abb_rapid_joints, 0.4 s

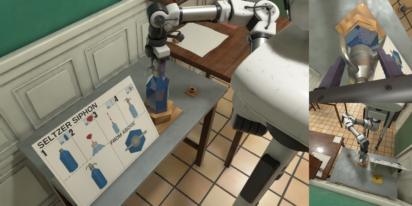R joints 63 112 -76 117 -64 92 165, 641 6 1027, 0 -1 -100, -95 31 0, 63. Torso joints 602. Base. Camera 72 531 1632, 52 -46 -72, -67 -74 -1
MoveAbsJ [62.8,112.1,-76.0,117.1,-64.1,92.1,165.5], vmax, fine, tool0;
g_MoveTo 63.2;
Set_torso [601.8];
Set_base [0.0,0.0,0.0];

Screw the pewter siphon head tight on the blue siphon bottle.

MoveAbsJ [62.8,113.5,-74.0,115.4,-62.0,93.8,164.6], vmax, fine, tool0;
Set_base [-0.1,-0.2,0.0];
